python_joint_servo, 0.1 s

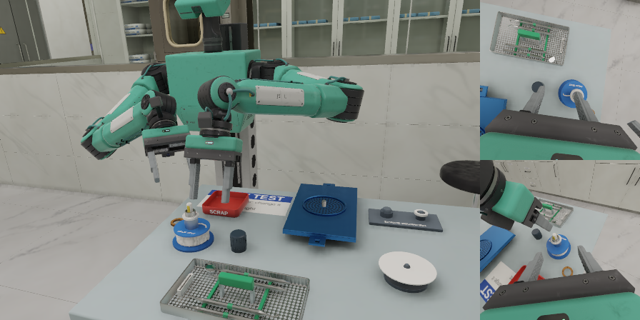R joints 66 5 -61 90 -145 71 33, 691 157 134, 62 48 -62, 62 -79 0, 71. L joints 85 41 -76 85 70 -83 -138, 750 269 117, 39 -1 -92, -1 -100 1, 61. Torso joints 493. Base. Camera 1339 556 419, -89 -32 -33, -33 94 -5
right.servo_j([1.151, 0.079, -1.056, 1.562, -2.535, 1.233, 0.574])
right.gripper.move(0.071)
left.servo_j([1.482, 0.723, -1.330, 1.476, 1.226, -1.440, -2.413])
left.gripper.move(0.061)
torso.move(0.493)
base.move(0.000, 0.000, 0.000)

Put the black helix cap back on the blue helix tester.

right.servo_j([1.094, 0.095, -1.060, 1.562, -2.614, 1.024, 0.534])
right.gripper.move(0.091)
left.servo_j([1.505, 0.695, -1.323, 1.305, 1.351, -1.561, -2.560])
